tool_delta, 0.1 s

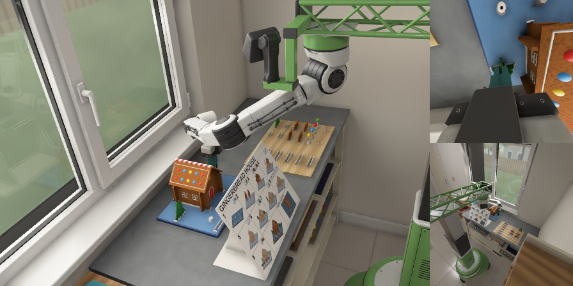R -110 970 1414, 0 100 0, -45 0 -89, 4. Base. Camera 1052, -6 52 85, 99 11 0

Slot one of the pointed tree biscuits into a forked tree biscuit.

R500500500500500500514 B500500500
